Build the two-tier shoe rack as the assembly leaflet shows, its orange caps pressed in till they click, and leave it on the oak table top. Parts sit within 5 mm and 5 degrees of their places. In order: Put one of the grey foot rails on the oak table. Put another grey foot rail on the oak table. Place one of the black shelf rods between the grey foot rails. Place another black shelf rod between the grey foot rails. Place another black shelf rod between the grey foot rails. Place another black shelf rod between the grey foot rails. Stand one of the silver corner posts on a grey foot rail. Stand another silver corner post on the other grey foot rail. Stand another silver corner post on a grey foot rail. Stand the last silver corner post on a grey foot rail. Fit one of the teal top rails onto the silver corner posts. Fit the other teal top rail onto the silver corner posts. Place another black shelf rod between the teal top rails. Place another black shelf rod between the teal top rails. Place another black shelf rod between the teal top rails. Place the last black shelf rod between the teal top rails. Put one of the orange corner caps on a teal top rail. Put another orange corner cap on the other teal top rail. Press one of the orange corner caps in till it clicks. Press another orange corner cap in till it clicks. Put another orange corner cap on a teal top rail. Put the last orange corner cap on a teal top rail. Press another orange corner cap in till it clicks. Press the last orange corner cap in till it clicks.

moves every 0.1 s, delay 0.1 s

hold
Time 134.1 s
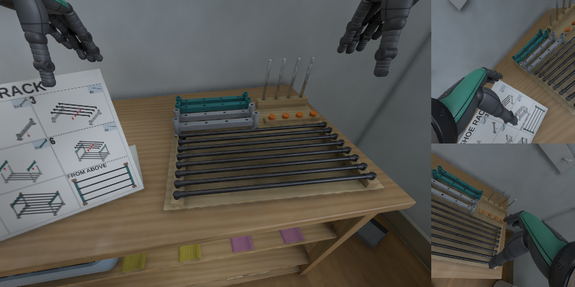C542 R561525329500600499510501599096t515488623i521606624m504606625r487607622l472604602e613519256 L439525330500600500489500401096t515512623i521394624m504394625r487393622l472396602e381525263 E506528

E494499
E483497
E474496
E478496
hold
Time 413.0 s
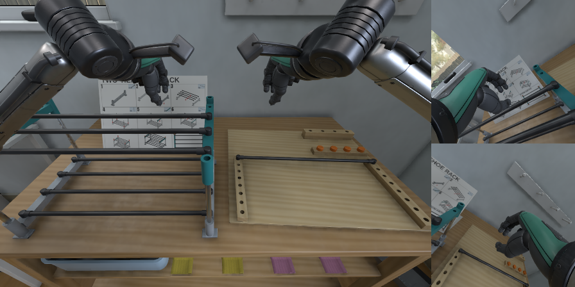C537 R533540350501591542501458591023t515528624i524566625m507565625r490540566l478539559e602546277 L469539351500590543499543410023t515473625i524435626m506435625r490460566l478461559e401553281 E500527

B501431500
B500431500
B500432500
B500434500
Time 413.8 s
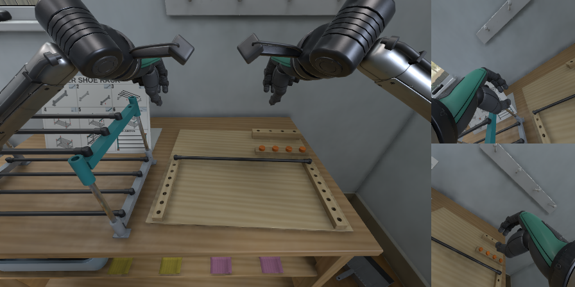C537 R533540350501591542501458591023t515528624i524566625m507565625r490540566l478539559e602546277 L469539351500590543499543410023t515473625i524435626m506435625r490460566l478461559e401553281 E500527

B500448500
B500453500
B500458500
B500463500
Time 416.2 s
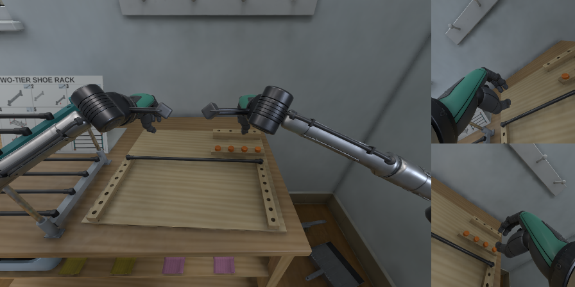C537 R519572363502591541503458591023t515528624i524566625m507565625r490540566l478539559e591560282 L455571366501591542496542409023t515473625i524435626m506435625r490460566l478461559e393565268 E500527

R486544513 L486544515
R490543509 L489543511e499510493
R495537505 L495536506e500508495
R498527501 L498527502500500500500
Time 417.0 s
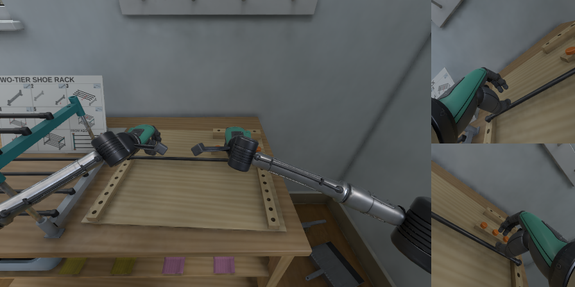C537 R514596368502591542504458591023t515528624i524566625m507565625r490540566l478539559e585568281 L449595372502590543494543410023t515473625i524435626m506435625r490460566l478461559e392570264 E500527

hold
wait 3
R501507500500501499500 L500508500
R501516500 L500517500
R500520500e498504498 L499521499
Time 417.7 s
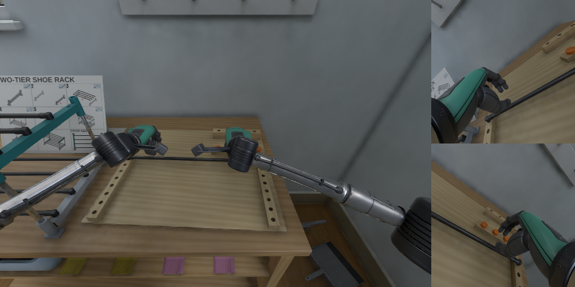C537 R514597368502591542505458591023t515528624i524566625m507565625r490540566l478539559e585569281 L449596373502590543494543410023t515473625i524435626m506435625r490460566l478461559e393571263 E500527

R500518500t500501500i500499500m500497500 L499518500500500499500t500496500i500504500m500502501
R500515500500500500500t500503500i500496500m500495500 L500515500t500494500i500507500m500504501
R500514499m500495500 L501513499m500505500
R500508499t500503500i500496500m500495500 L500508499t500495500i500507500m500506500
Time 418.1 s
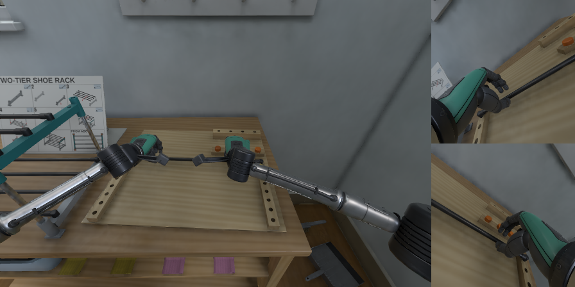C536 R514605369503591542505458591020t515529624i524565625m507563625r490540566l478539559e584571280 L449604373503590543495543410017t515469625i524438626m506437626r490460566l478461559e394574262 E500527

Rt500503500i500496500m500495500 Lt500495500i500507500m500506500
R500500500i500496501m500495500 Lt500497500i500502499m500506500
Rt500503500i500496500m500500499 L500500500t501496499i499505498m500502499
Rt500499501i500495500 Lt501489496i498508497m500504497r500500499l501499499
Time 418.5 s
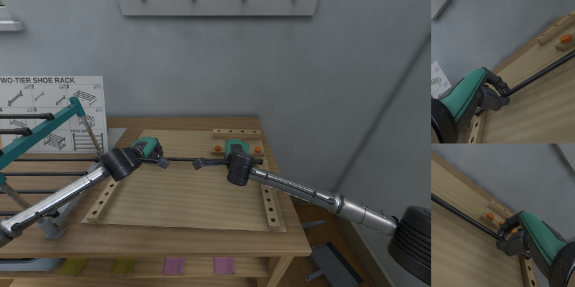C536 R514607369503591542505458591011t515533624i524559626m507557626r490540566l478539559e584572280 L449606373503590543495543410009t515467625i524443626m506443627r490460566l478461559e394574262 E500527

Ri500494500m500501500 Lt502483494i498511497m500507496r500500497l501500497
Rt500503499i500499499m499499500 Lt502481493i498511496m500508496l501500497
Rt501510497i499496498m499495499r500500499l501500499 Lr500500497l501500497
R500499500t501516495i498493497m499493497r500500497l501500497 L500498500r500500497l501499497
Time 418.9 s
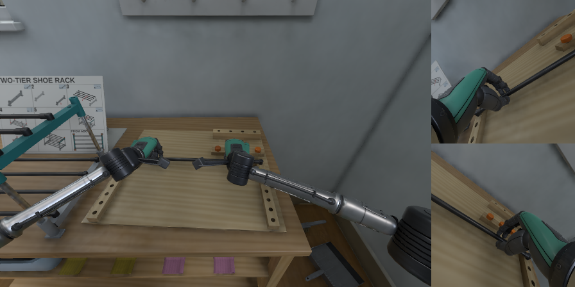C536 R514607369503591542505458591010t515532625i524556626m506558625r490540566l478539559e584572280 L449606373503590543495543410007t515465624i525444626m507443625r490460563l479461557e394574262 E500527

R500490500t501516494i498491496m500492496 L500490500
R500480500t501517494r500500497l501500497 L500481500i497511496r500499497l500500498
R502474498i498491497r500500497 L502475498l500500498
R504472496t501516495l500500498 L504472495
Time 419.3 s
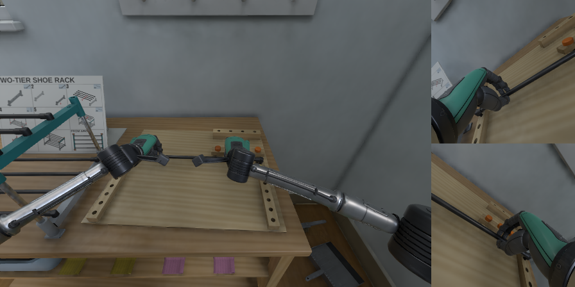C537 R514604368503591542505458591007t515534624i524556625m506556625r490540563l479540556e584571280 L449603373503590543495543410007t515465624i525444626m507443625r490460560l479460554e393573262 E500527

R508465492r500500497l500500498e513485502 L509464491r500499498l500499498
R513457488500499500500 L513457486500499500500
R516450486r500501497l500501498 L516451483e499486509
R517448484499499500500 L517449481500499501500r500499498l500499499e501485512
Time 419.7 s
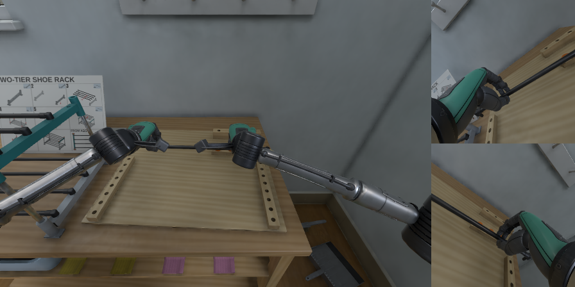C537 R518587365502591542504458591007t515534624i524556626m507556625r490540559l479540554e591563280 L453586368503590543496543410007t515465624i525444626m507443625r490458557l479460551e392568264 E500527

R517448484499499500500 L518448481500499501500e504486514
R517449484500498500500r499501499l500501499 L518449482499499500500e507487516
R517447485 L517448482e509485518
R517448484500499500500 L518449482500499500500e511485520
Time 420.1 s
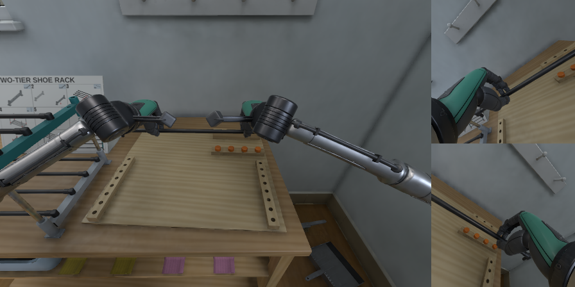C537 R524568359502591542503458591007t515534624i524556626m507556625r490541557l479541552e597557279 L459567361502590543497543410007t515465624i525444626m507443625r490458556l478459551e393564269 E500527

R517449484499499500500t502516495r500501499l500501499 L517449482500499500500
R516450485 L517450483500499500500
R513458488500499499500 L514458485
R510468491500499499500 L511469489
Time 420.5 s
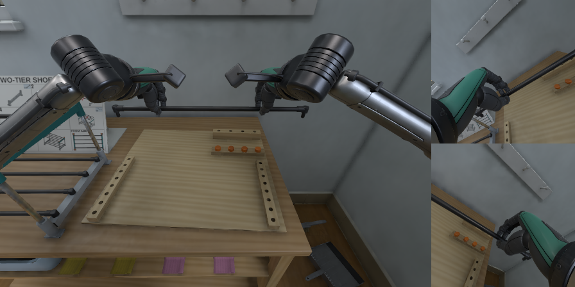C537 R531547353501591542502458591007t515534624i524556626m507556625r490542556l478542551e601549278 L466546354501590543498543410007t515465624i525444626m507443625r490458556l478459551e399557278 E500527

R505482495 L506483494
L502494498
hold
hold
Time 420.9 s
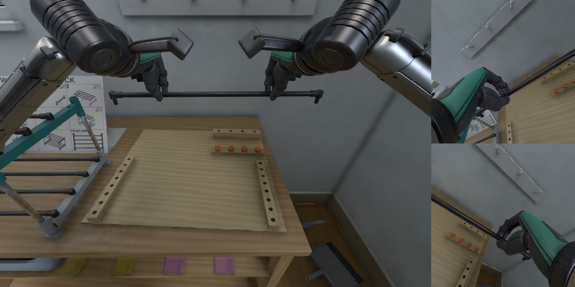C537 R534538350501591542501458591007t515534624i524556626m507556624r490542556l478542551e602545278 L469538350501590543498543410007t515465624i525444626m507443625r490458556l478459551e402553282 E500527

L500500500500500500500
hold
hold
B500502500
B500506500
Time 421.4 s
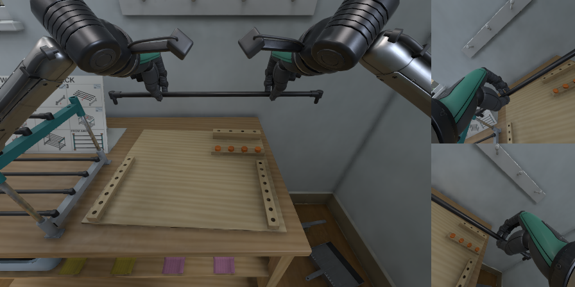C537 R534538350501591542501458591007t515534624i524556626m507556624r490542556l478542551e602545278 L469538351501590543498543410007t515465624i525444626m507443625r490458556l478459551e402553281 E500527

L500499499 B500511500
B500518500
B499524500
B499530500
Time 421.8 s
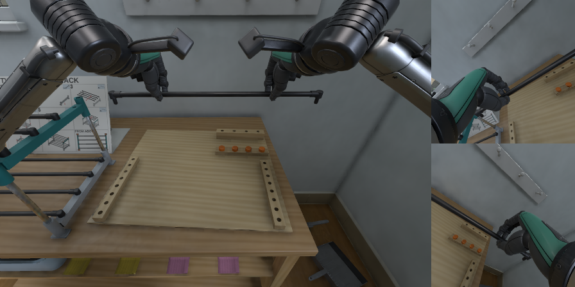C537 R534539350501591542501458591007t515534624i524556626m507556624r490542556l478542551e603545277 L469538350501590543498543410007t515465624i525444626m507443625r490458556l478459551e403553282 E500527

B499535500
B499541500
B499546500
B499550501
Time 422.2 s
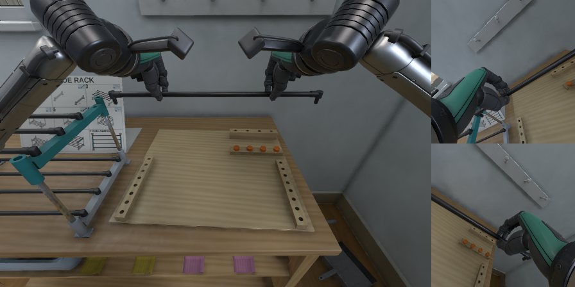C537 R534539350501591542501458591007t515534624i524556626m507556624r490542556l478542551e604545277 L469538350501590543498543410007t515465624i525444626m507443625r490458556l478459551e404553282 E500527

B499554501
Ri499493497m499492496r500501500 B499558500
B499561500
B499563500
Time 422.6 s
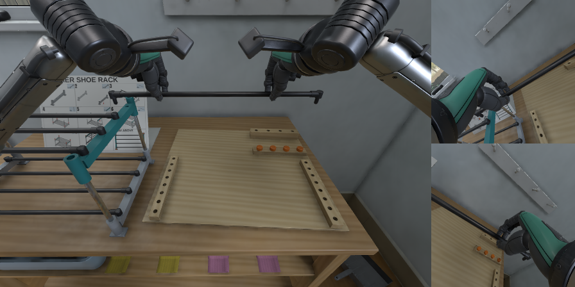C537 R534538350501591542501458591007t515534624i524556625m506556624r490543556l478542551e605545278 L469538350501590543498543410007t515465624i525444626m507443625r490458556l478459551e405553281 E500527

B499565500
B499567500
B499568501
B498568501
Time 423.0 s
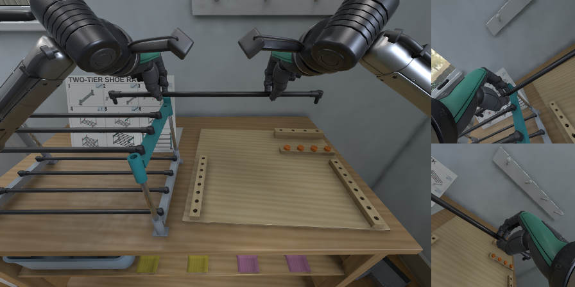C537 R534538350501591542501458591007t515534624i524556625m506556624r490543556l478542551e606545277 L469538350501590543498543410007t515465624i525444626m507443625r490458556l478459551e406553282 E500527

B498568500
B499567500
B499565500
B499563500
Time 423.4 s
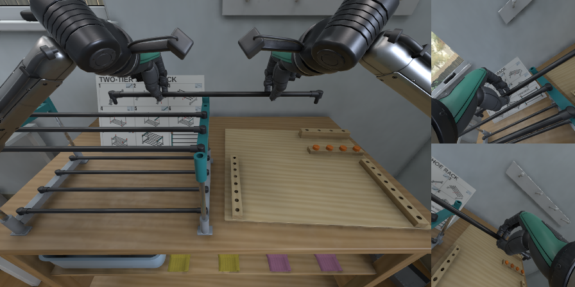C536 R534538350501591542501458591007t515534624i524556625m506556624r490543556l478542551e606545278 L469538350501590543498543410007t515465624i525444626m507443625r490458556l478459551e406553282 E500527

L501500500 B499561500
Lt503482493m499507497r499499500 B499558501
B499554501
B499549500
